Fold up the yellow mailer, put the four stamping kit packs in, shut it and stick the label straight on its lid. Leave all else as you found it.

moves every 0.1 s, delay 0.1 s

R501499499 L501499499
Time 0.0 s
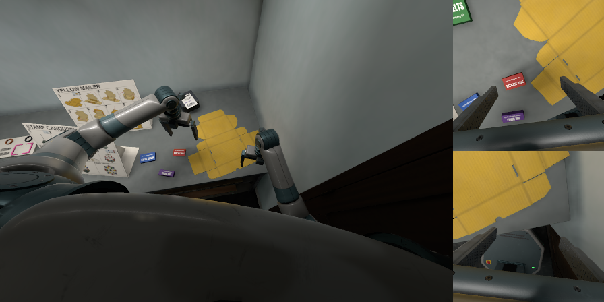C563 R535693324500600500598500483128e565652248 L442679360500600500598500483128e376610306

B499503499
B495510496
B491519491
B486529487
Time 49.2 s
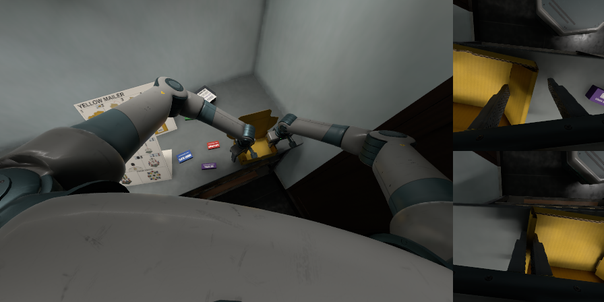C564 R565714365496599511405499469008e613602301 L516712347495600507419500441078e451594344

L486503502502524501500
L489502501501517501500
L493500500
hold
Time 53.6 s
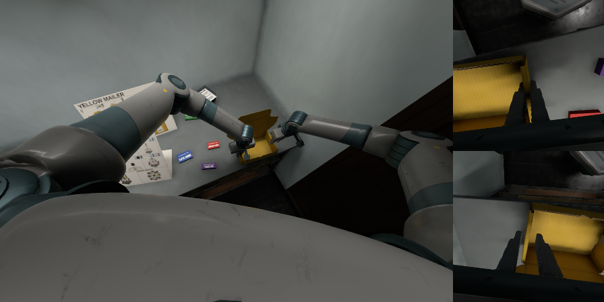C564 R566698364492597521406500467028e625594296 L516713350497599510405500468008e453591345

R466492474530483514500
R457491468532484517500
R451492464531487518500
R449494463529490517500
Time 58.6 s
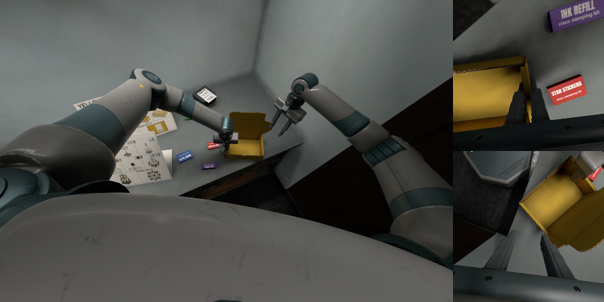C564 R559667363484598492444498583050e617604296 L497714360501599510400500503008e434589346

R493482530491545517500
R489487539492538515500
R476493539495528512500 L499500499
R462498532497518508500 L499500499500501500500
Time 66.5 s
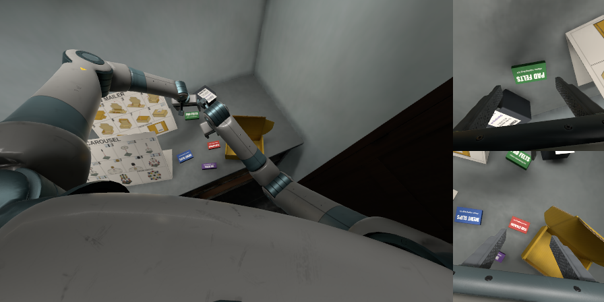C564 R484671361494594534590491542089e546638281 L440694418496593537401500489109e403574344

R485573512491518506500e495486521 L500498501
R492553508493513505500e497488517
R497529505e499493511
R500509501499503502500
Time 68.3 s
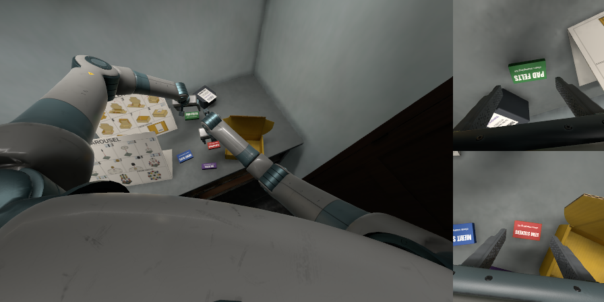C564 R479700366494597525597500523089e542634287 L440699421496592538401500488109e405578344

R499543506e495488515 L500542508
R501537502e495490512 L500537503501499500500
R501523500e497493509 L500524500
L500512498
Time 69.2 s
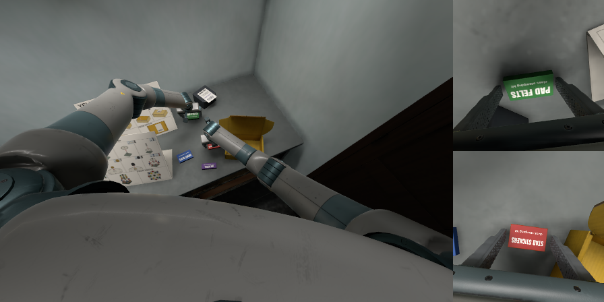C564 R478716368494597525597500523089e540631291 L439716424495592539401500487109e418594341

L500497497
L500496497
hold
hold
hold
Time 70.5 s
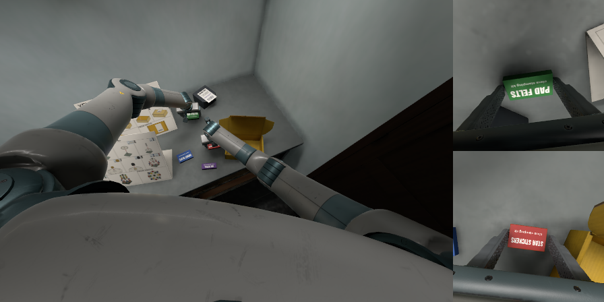C564 R478716368494597525597500523078e540630291 L439715424495592539401500487097e418594342

R500498499500500500497 L501498498500500500497
hold
R501499498500500500497 L501498498500500500497
hold
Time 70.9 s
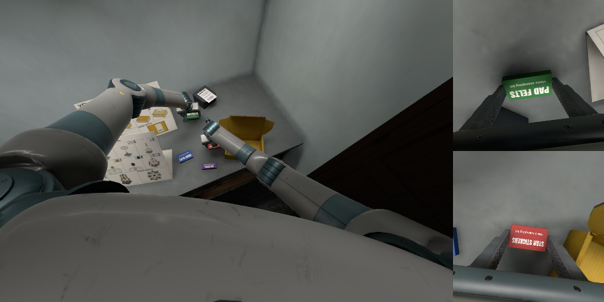C564 R478716368494597525597500523074e540630291 L439715424495592538401500487093e418594342

R501499498
hold
R501496499 L500495497
R500482499 L500481497
R501465498 L500465496e481469509
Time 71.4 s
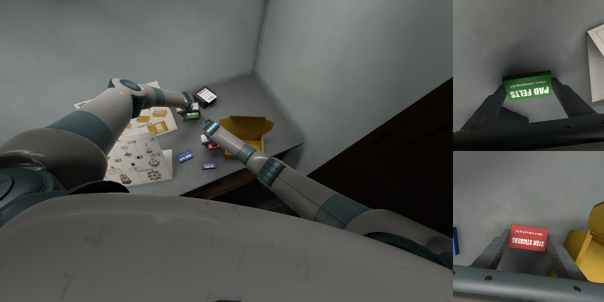C564 R478715368494597525597500523074e540630291 L439715424495592538401500487092e418594341

R501447496 L502448493
R505439494 L503440488
R519444490501501500500 L511445477500502500500
R537457487501503500500 L519458465500503500500
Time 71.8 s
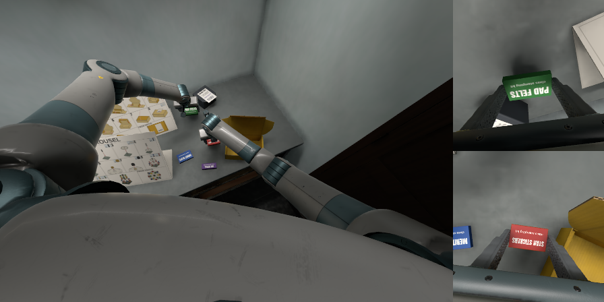C564 R479699367494597525597500523074e545631292 L440700422495592539401500487092e409581344

R557475484501505500500e553512488 L532478451500506500500
R572488482501507500500e562513482 L540492441500507500500
R582496481501508500500 L545501433499507500500
R585500481501508500500 L544502429498506500500
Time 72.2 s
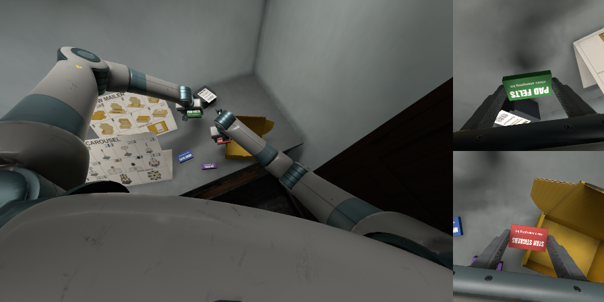C564 R497691362495596527598500517074e561634288 L450692407497592539400500493092e401572344

R586500481501508500500 L541501426497505500500
R585500480501508500500 L540501425497505500500e507509500
R585499480501507500500 L541500429497504500500e515510503
R585499480501507500500 L545500435497504500500
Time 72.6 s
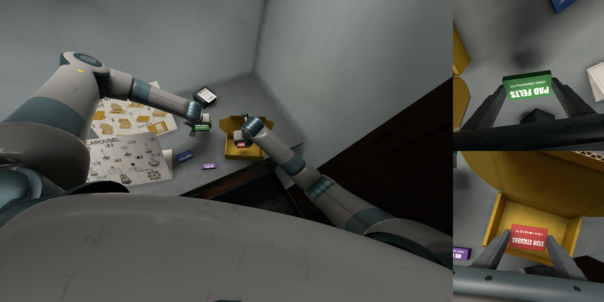C564 R524691356497596529600500509074e582638278 L463693384499593537400500499092e400575343

R585499481501508500500 L552499445
R585499481501508500500 L559499455499503500500
R585500481501508500500e557485463 L567498468
R581499482501507500500e554482465 L573499477502502500500
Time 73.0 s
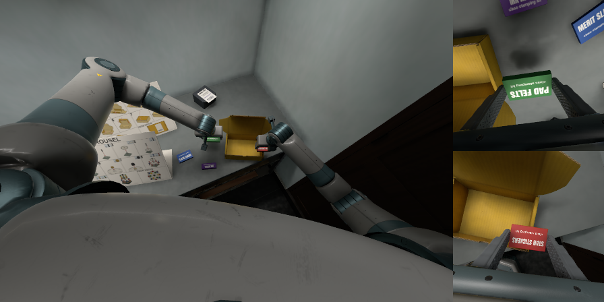C564 R552691351499595530600501500074e602636266 L480693367500593535400500502092e409579345

R558499487501505500500 L578498485502502500500
R531499492 L579499490503502499500
R510499497 L570508493502502499500
R501499499500501499500 L556520496502502499500
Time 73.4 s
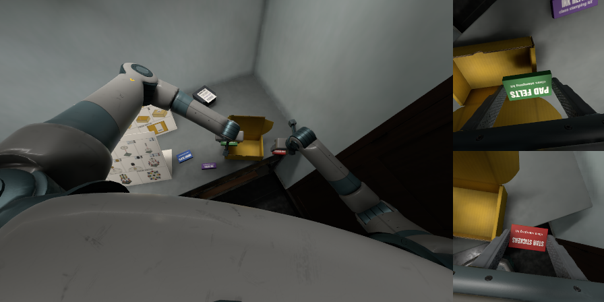C563 R569691347500595531600501495074e616632256 L504693362501593538400499505092e429585348

L535537500
L517549503
L504550504
L499543502
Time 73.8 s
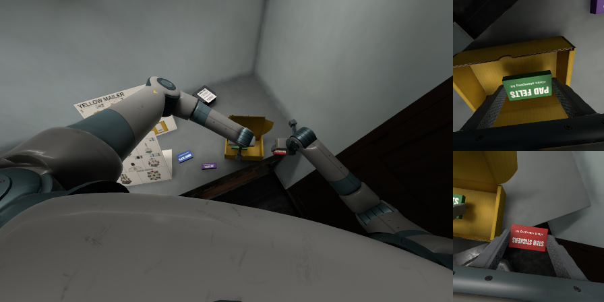C564 R570691347501595531600500494074e616632256 L517705362502592538400499506092e445594344

L498527501
hold
L499503500
hold
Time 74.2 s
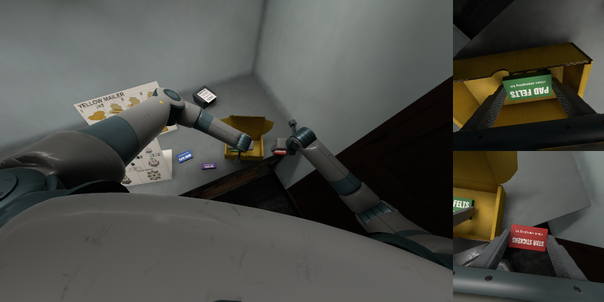C564 R570691347502595531600500494074e616632256 L517714363502592539400500506092e447601340

hold
hold
R499498499
L498499500
L498500500e503498501
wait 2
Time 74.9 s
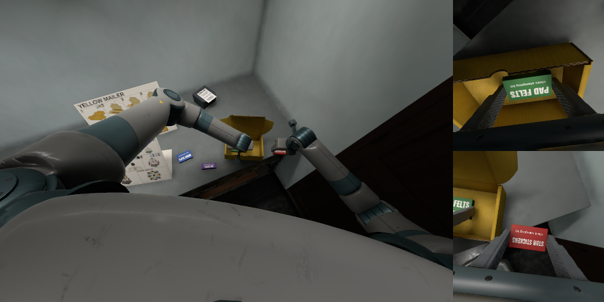C564 R570691347502595531600500494074e616632256 L517715363502592539400500506092e447601340

hold
L498500500500500500509
hold
hold
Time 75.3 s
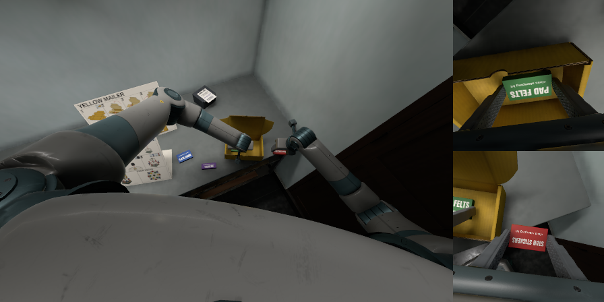C564 R570691347501595531600500494074e616632256 L516715363502592539400500506101e447601341

L499499499
L499496499
L499480498
L499459497
L500442495
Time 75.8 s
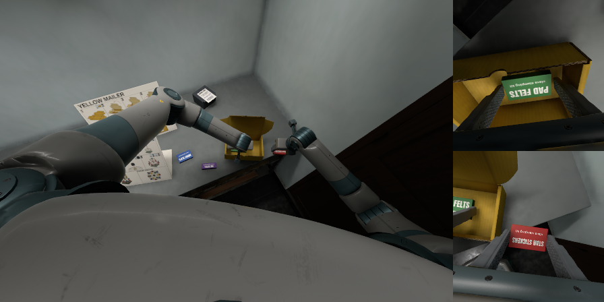C564 R570691347501595531600500494074e616632256 L516714363502592539400500506101e447600341

R497499500 L497437493
R481500504 L480451491
R460501510 L459471490
R443501515 L442487490
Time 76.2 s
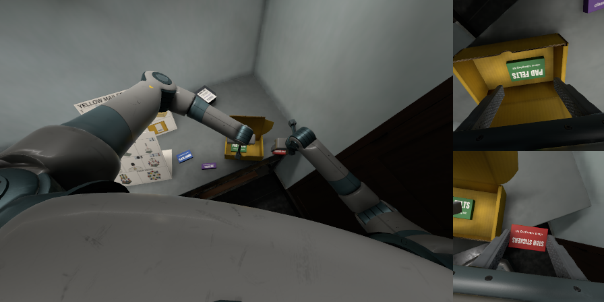C564 R569691347502595531600500494074e615632256 L515695361503592539400500506101e441589347

R435501517 L433495490e444488500
R434501517 L432496490
R435502516 L433496489
R436501517 L434496489
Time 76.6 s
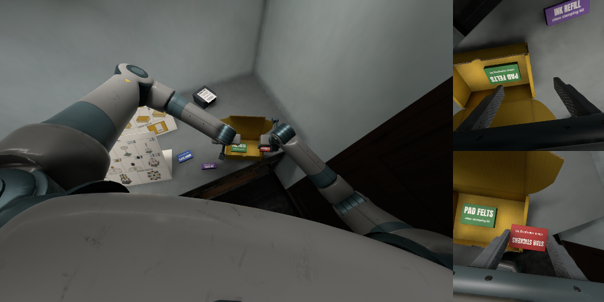C564 R550692352502595530600500494074e601637265 L496692358503592539400500506101e424585347

R435502516e448504530 L434496489
R435501517 L434496489
R437504516 L436496489e437495475
R454521515499499500500 L453497492e451500477
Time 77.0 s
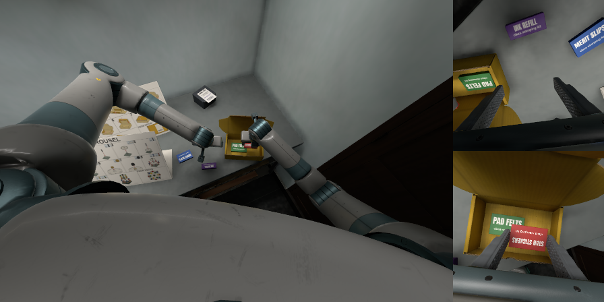C564 R529693358502595530600500494074e584639275 L474691355503592539400500506101e404581343

R474541512498500500500 L474498494
R492551507497500500500 L491499497
R501548504496500501500
R504532501
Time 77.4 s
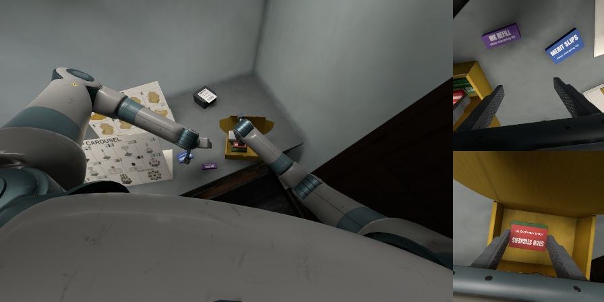C564 R517703363502596528600499494074e572639280 L463691353503592539400500506101e392581337

R502516499
L500499499
hold
hold
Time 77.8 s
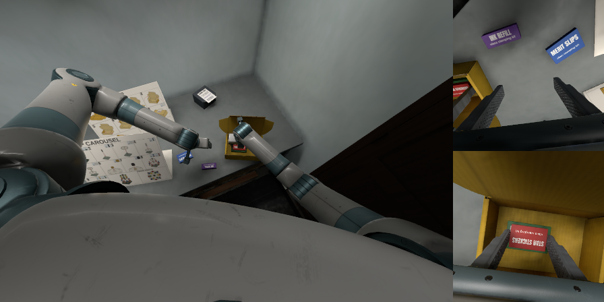C564 R517711363502597526600500494074e569640280 L462691353502592539400500506101e391581337

hold
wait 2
L502499499
hold
hold
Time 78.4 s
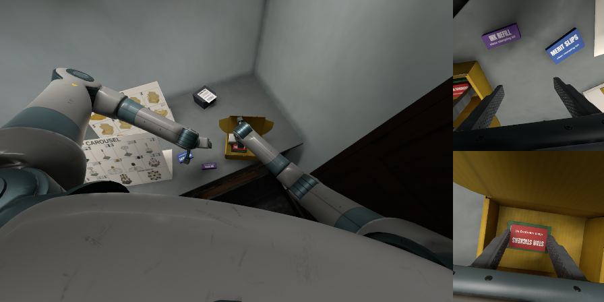C563 R517711364502597526600500494074e570640280 L463691353502592539400500506101e391581337

L502499499
hold
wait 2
R501502498500500500509 L493500500500483500467
R501498498 L486501500500466500500
